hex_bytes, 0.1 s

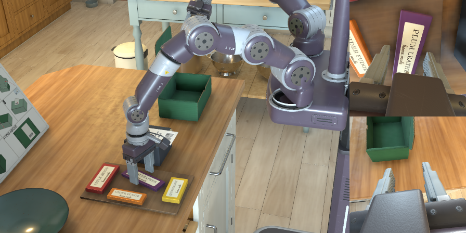R 28 785 1991, -36 56 -75, -93 -20 30, 50. L -149 950 1264, 0 100 0, 61 0 79, 60. Base. Camera 983, -3 51 86, 100 5 0

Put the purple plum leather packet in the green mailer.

8037FC7FE8008008007757FF7FB8138008008005BE800800800
